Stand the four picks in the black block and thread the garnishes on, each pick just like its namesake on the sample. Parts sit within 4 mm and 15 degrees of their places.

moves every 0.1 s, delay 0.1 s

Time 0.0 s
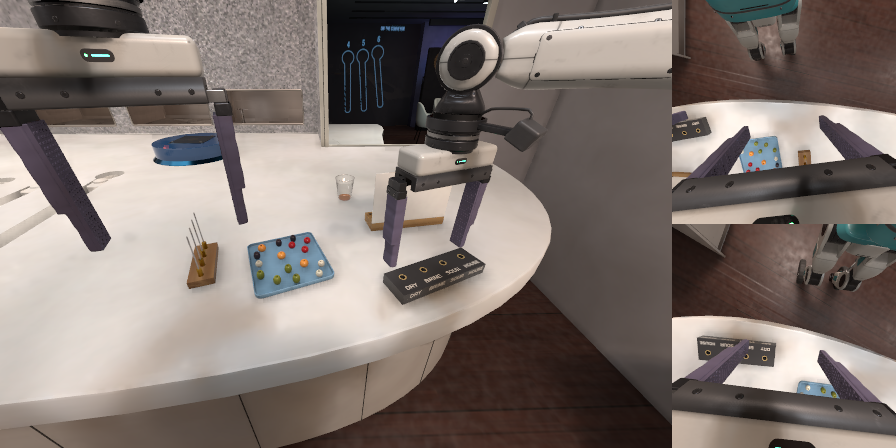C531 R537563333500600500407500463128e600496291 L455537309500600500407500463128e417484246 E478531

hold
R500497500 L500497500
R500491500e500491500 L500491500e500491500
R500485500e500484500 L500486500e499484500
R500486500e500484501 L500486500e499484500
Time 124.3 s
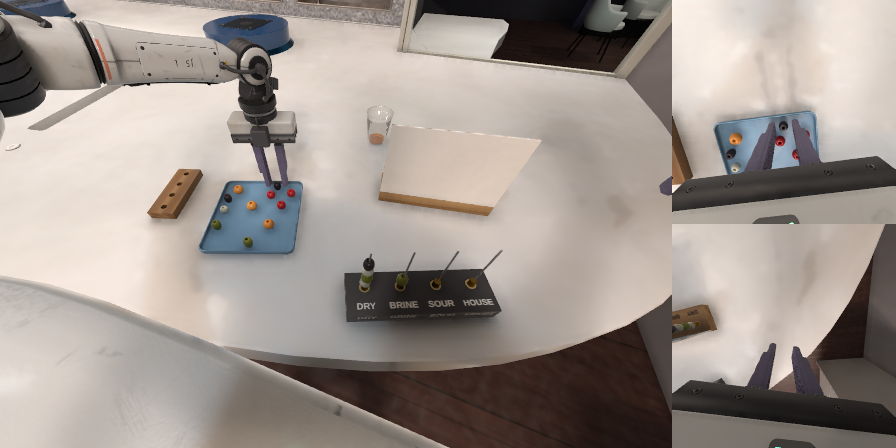C550 R638568321500600500583500444030e612509250 L463606370500600500600500499030e412520319 E520551

L500504500
hold
L500500500
hold
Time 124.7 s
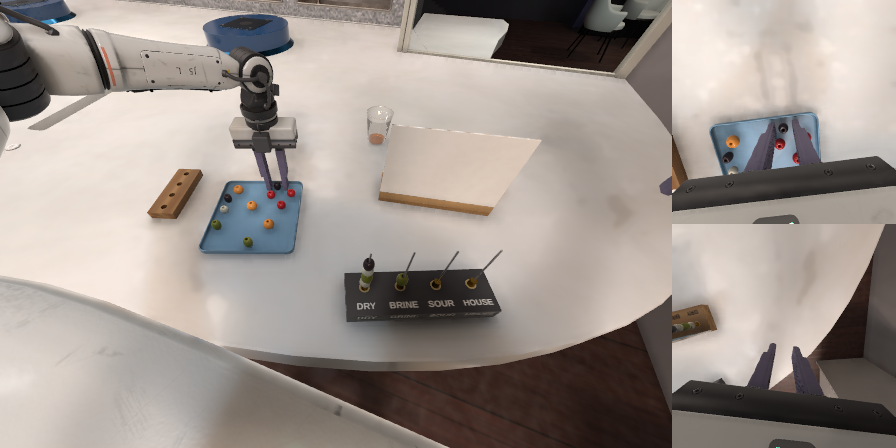C550 R638568321500600500583500444030e612509250 L463607371500600500600500499030e412520319 E520551

L500500500500500500482
hold
hold
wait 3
L500494500500500500495
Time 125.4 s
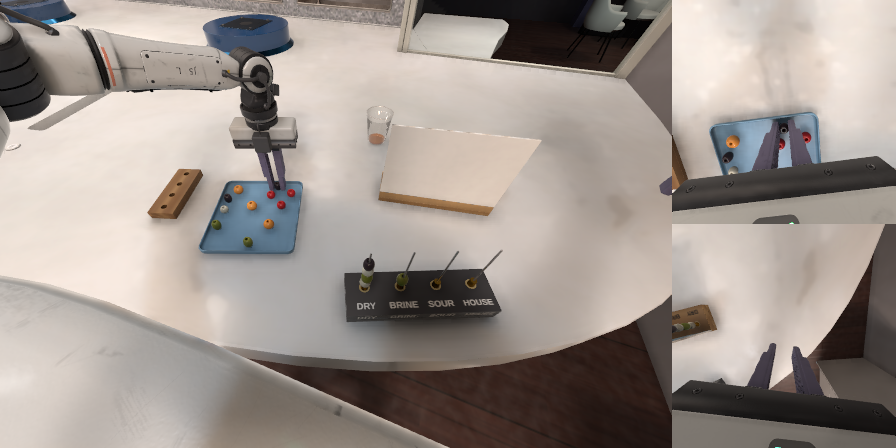C550 R638568321500600500583500444030e612509250 L463607370500600500600500499016e412520319 E520551

L500487500e499490497
L502478498500501500500
L505472495500503500500
L514470485500506500500
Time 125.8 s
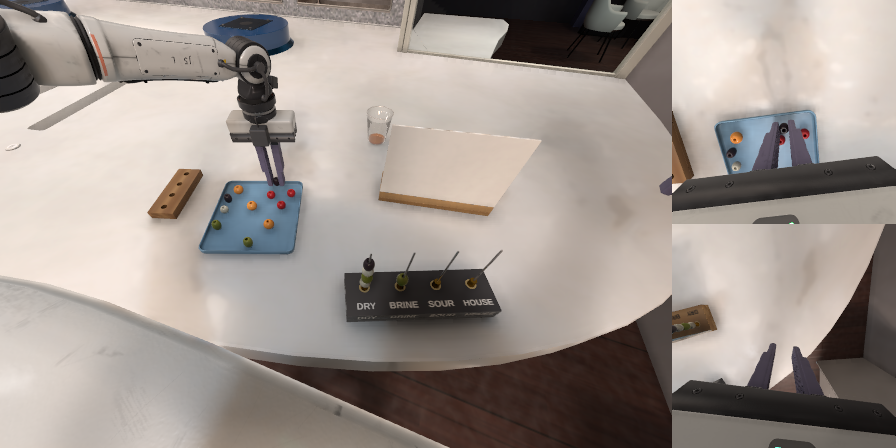C550 R638568321500600500583500444030e612509250 L464600370500600500600500498016e411516318 E520551

L523472474500509500500
L529476467500510500500
L533480464499511500500
L534483464499511500500
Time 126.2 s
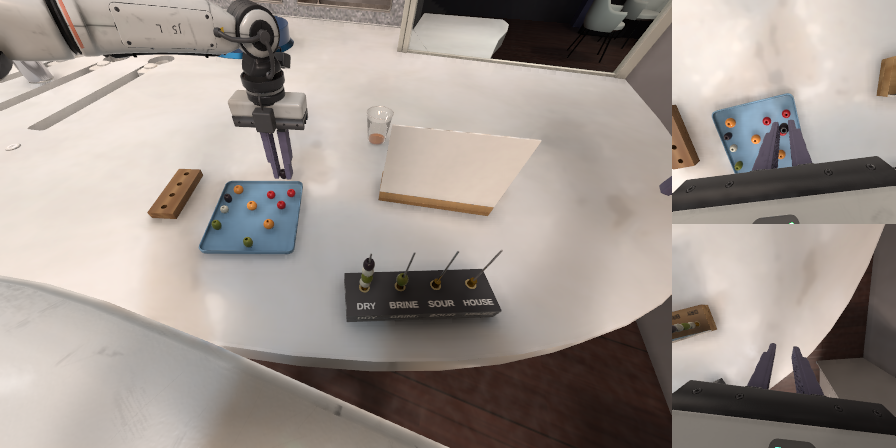C550 R638568321500600500583500444030e612509250 L474589358500600501599500485016e412510316 E520551

L534484463499510500500
L534483463499510500500e516485500
L534483463499511500500e519484500
L534483463499511500500
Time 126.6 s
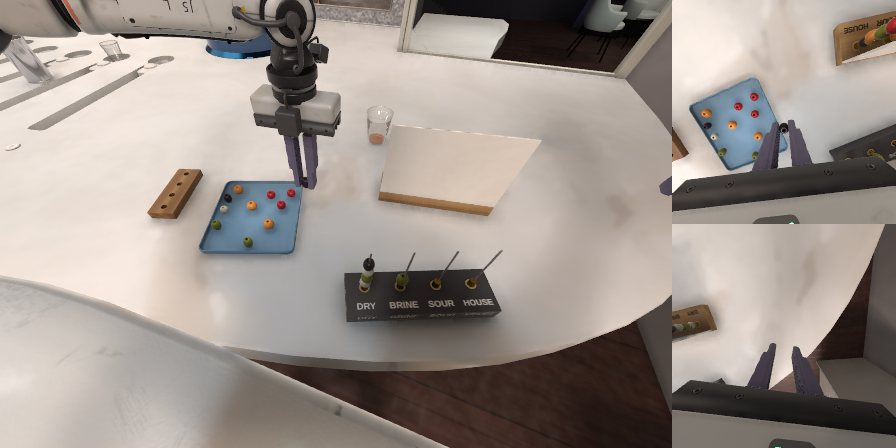C550 R638568321500600500583500444030e612509250 L488581342500600501595500469016e420504317 E520551

L534483463499511500500
L534483463500510499500
L534483463500510499500
L534484463499510500500
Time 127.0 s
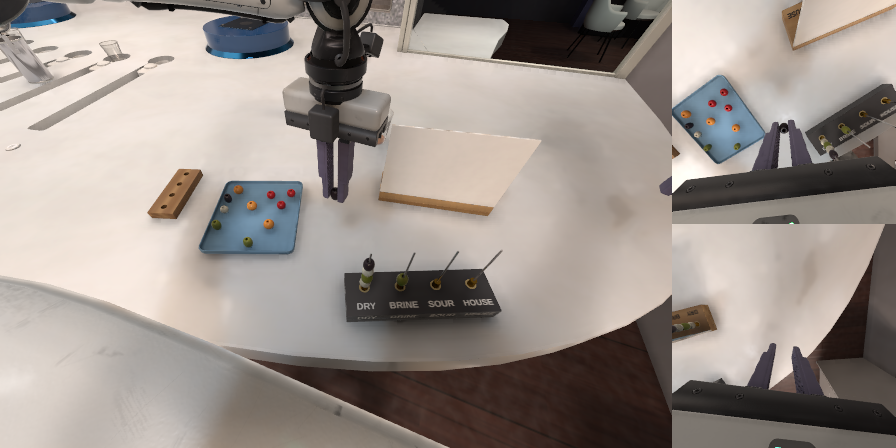C550 R638568321500600500583500444030e612509250 L503574326500600501589500454016e430498316 E520551

L534485463499511500500
L534487463500511499500e532487494
L533490464500510499500e532488493
L529493468499508500500e530492494
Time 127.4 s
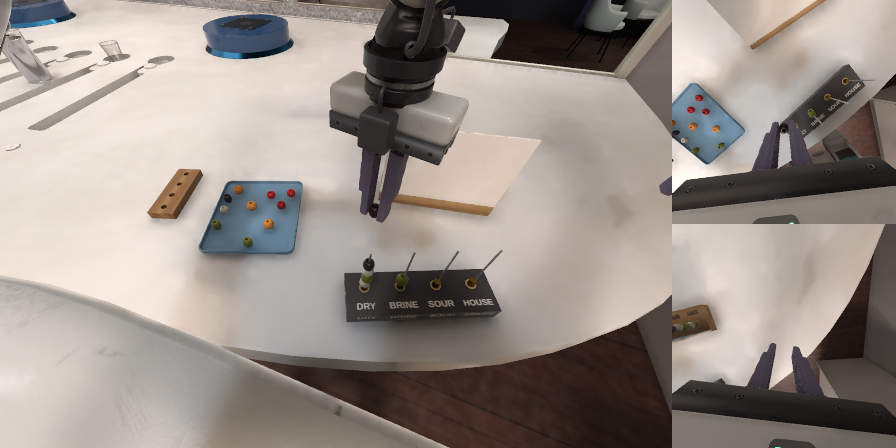C550 R638568321500600500583500444030e612509250 L518568309500600501580501441016e445493314 E520551

L524495475499507500500
L516497483500505499500
L509498489
L504499495
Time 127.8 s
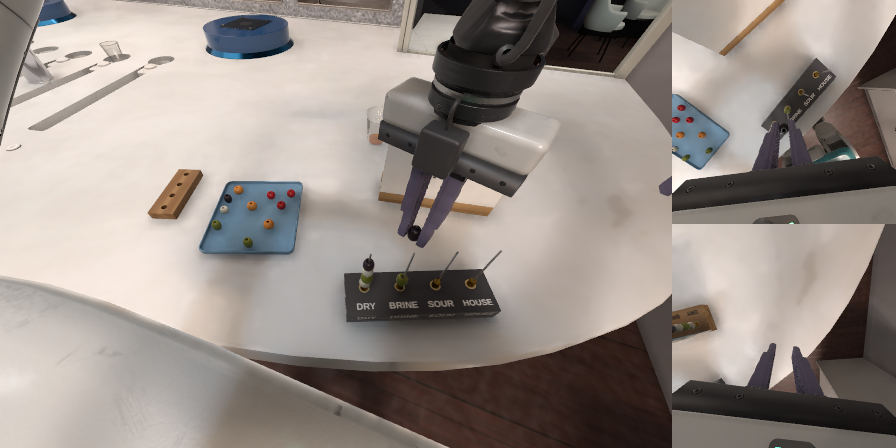C550 R637569321500600500583500444030e612509250 L526566299500600501575500434016e453491312 E520551

hold
hold
hold
hold
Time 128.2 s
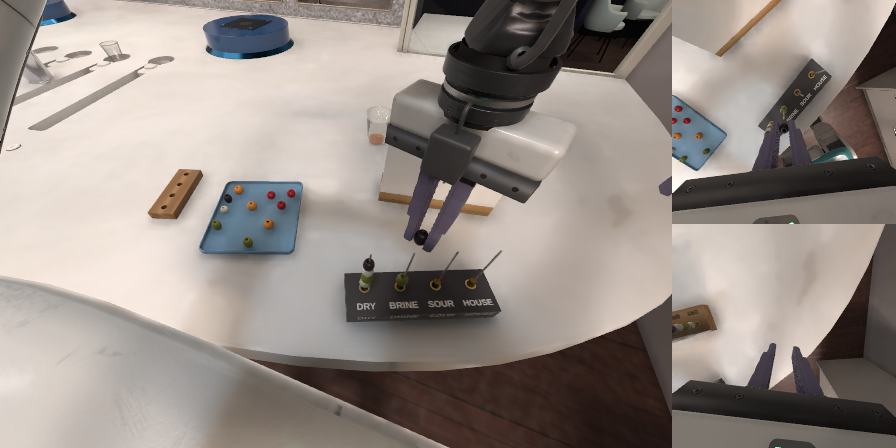C550 R638568321500600500583500444030e612509250 L527566299501600500575500434016e453491312 E520551

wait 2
L501505501
L501511501
L501515501
L501517502
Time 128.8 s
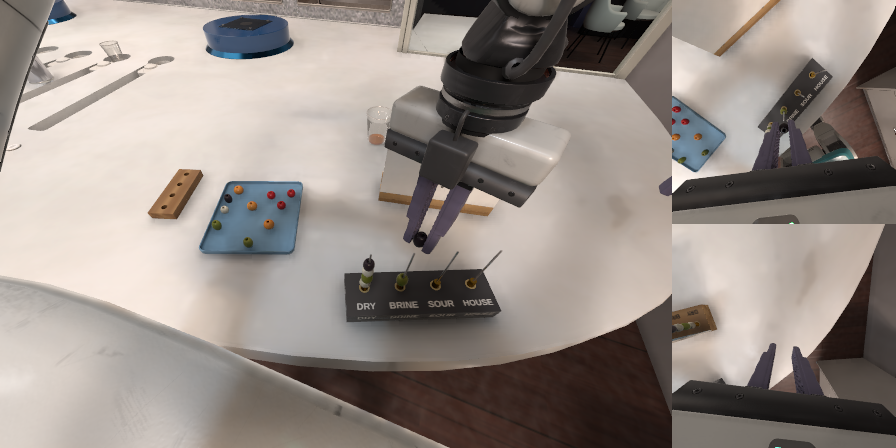C550 R638568321500600500583500444030e612509250 L528569299500600500575500434016e454493313 E520551

L501515501
L501512500
L500514500
L499518500
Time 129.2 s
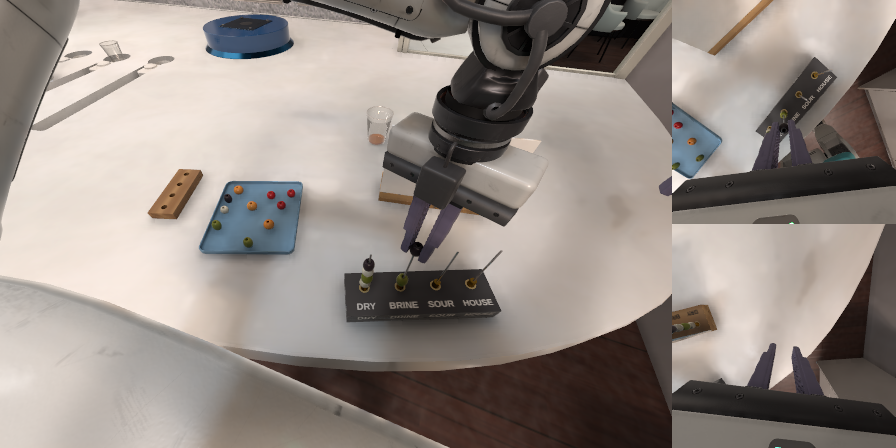C550 R638568321500600500583500444030e612509250 L528575299500600500575500434016e455496314 E520551

L500523500
L500526500
L500525500
L500521500499501500500
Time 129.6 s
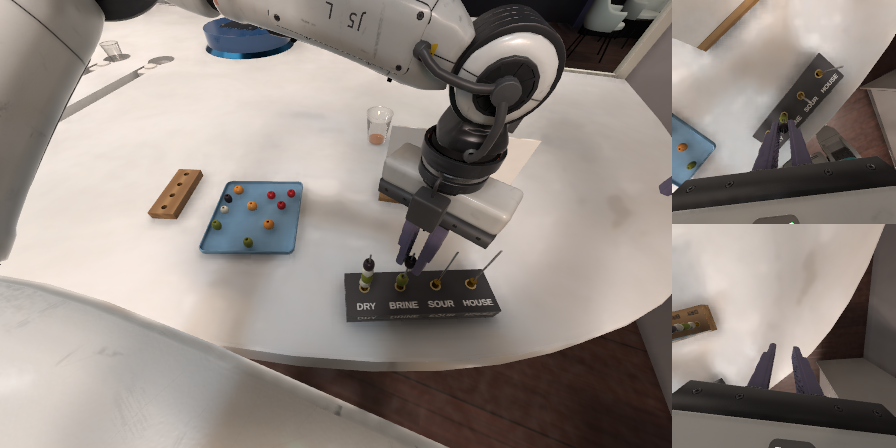C550 R638568321500600500583500444030e612509250 L528586299500600500575500434016e457500316 E520551

L500515500
L500509500500500500500
L500504500
hold
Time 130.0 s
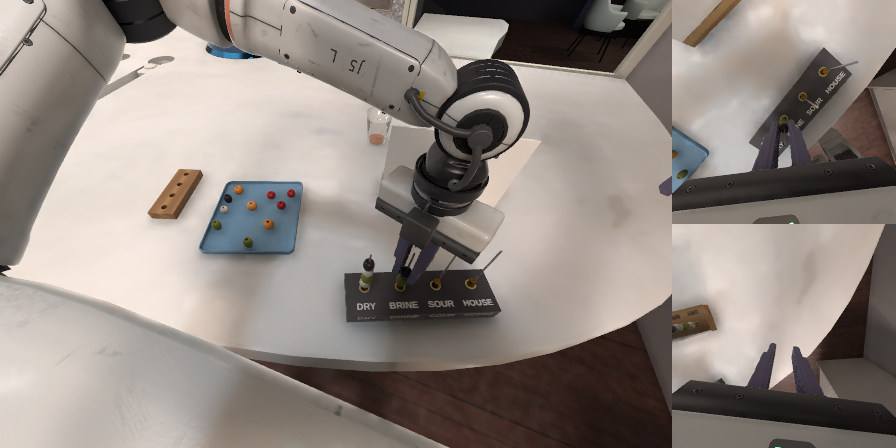C550 R638568321500600500583500444030e612509250 L528591299500600500574500433016e458502317 E520551

L500500500
hold
L500500500500500500512
hold
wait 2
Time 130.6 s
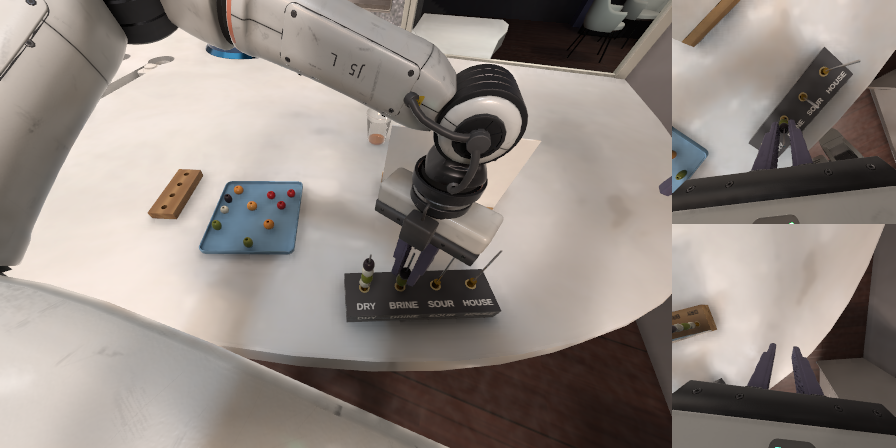C550 R638568321500600500583500444030e612509250 L528591299500600500574500433028e458502317 E520551

hold
hold
L500494500
L500487500
L500475500500498500500
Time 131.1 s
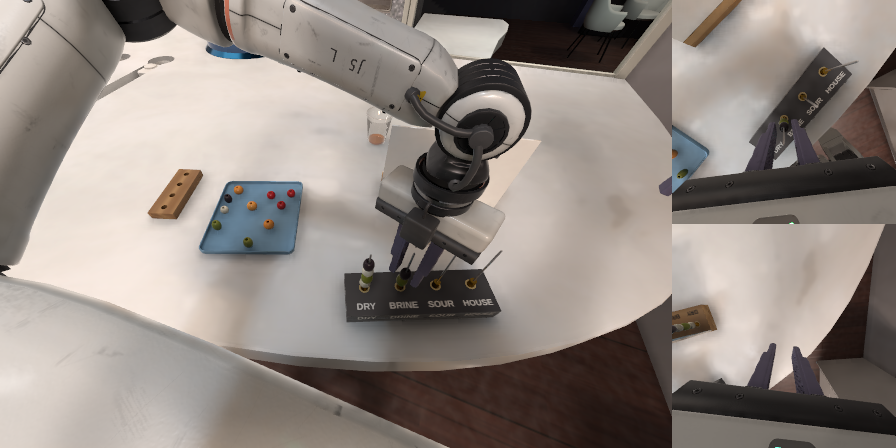C550 R638568321500600500583500444030e612509250 L528589299500600500574500433028e457501316 E520551

L500465500500495500500
L499462500500494500500e494480490
L497465501500493501500
L486473505500493501500
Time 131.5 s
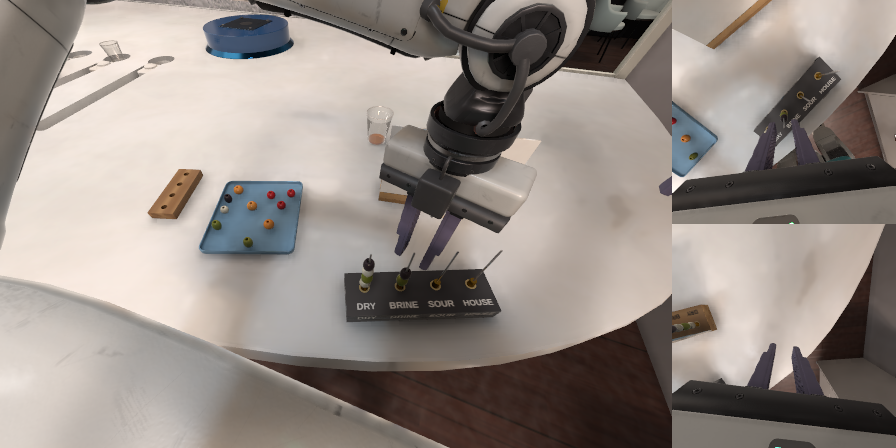C550 R638568321500600500583500444030e612509250 L527573299500600500580500440028e454493313 E520551

L474483510500492500500
L461492514500491500500
L453499517500490500500
L451505517500490500500
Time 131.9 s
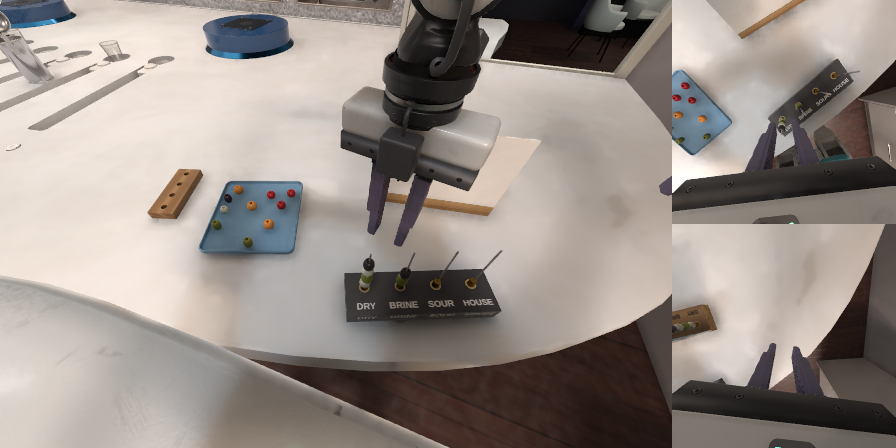C550 R638568321500600500583500444030e612509250 L512569305500600500587500451028e437492313 E520551

L451509517500489501500
L452514517500489501500
L453518517500490501500e456513494
L454520516500490501500e458514491
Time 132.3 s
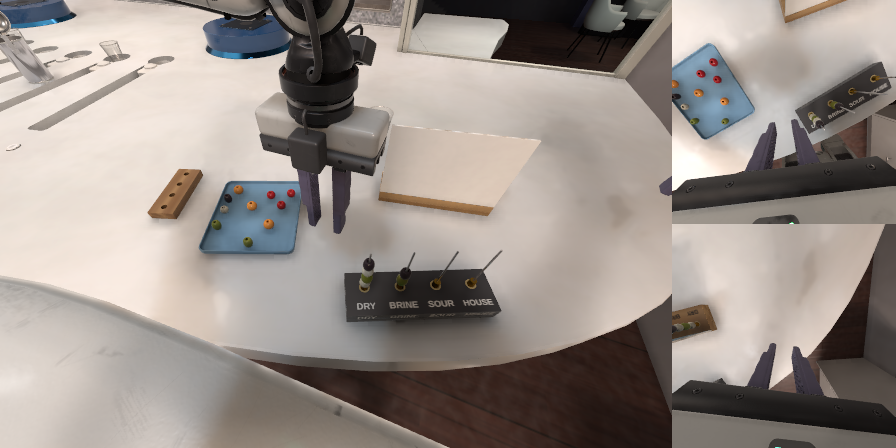C550 R638568321500600500583500444030e612509250 L491574313501600500594499466028e416497312 E520551

L455520516500489501500e459517490
L455520516500489501500e460520488
L454521516500489501500e461522485
L455521515500490501500e463523483
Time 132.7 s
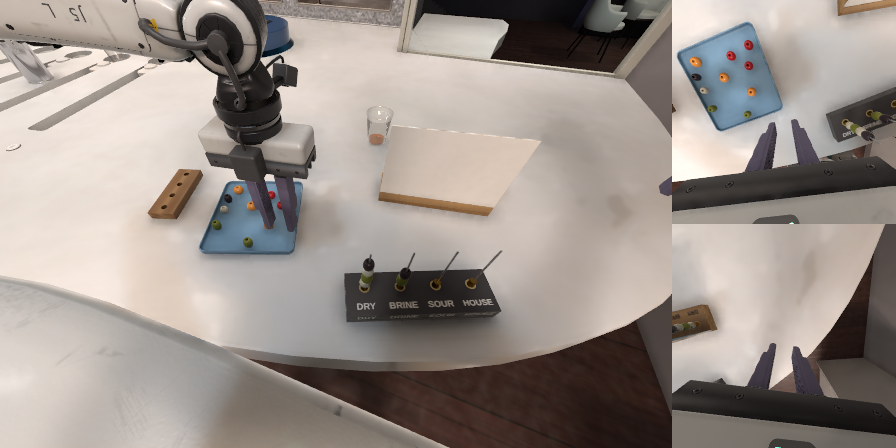C550 R638568321500600500583500444030e612509250 L471583320500600500598500482028e398506307 E520551

L457521515500490501500
L464520513501491501500
L473519510501493501500
L484515505500496501500
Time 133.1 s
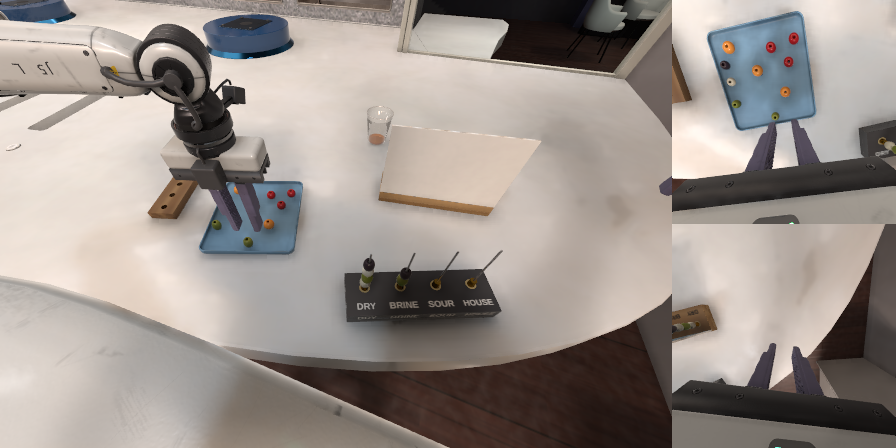C550 R638568321500600500583500444030e612509250 L456592326500600500600500495028e386516300 E520551

L492511503500498501500
hold
hold
hold
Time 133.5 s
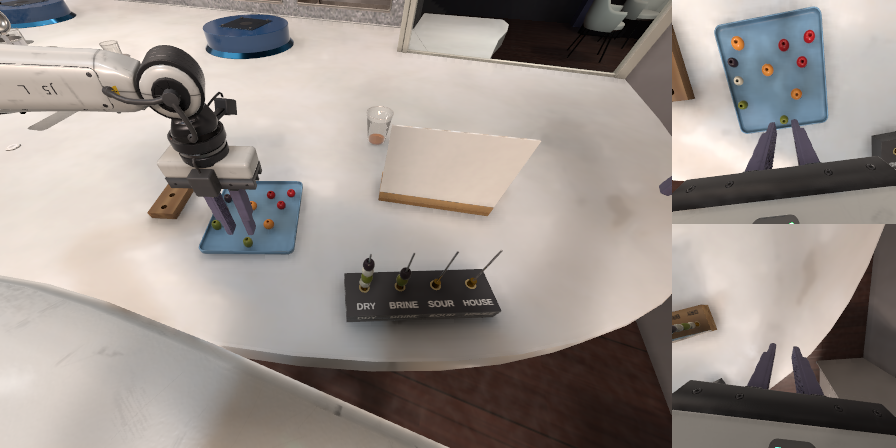C550 R638568321500600500583500444030e612509250 L453595326499600500600501497028e384517299 E520551

L500500500
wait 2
L500507501500500499500
L500514502
L500521502e499512503
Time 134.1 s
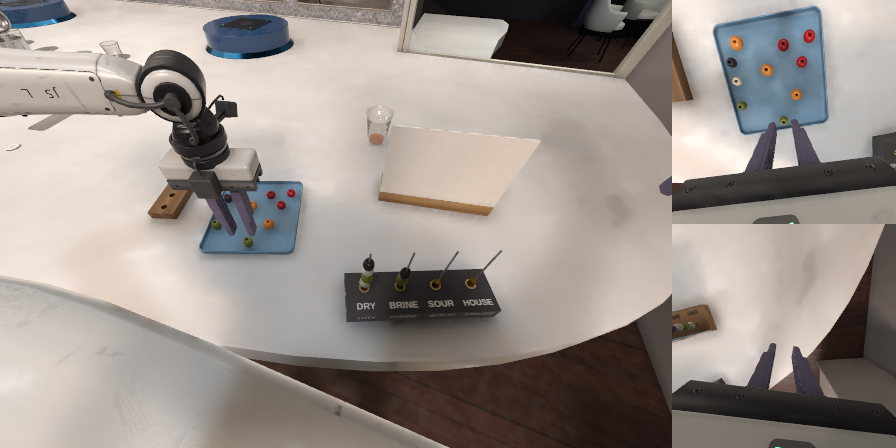C550 R638568321500600500583500444030e612509250 L453598327500600500600500497028e384519300 E520551

L501523502e501515505
L500520501e500511503
L500514500e501505502
L500507500e499502500
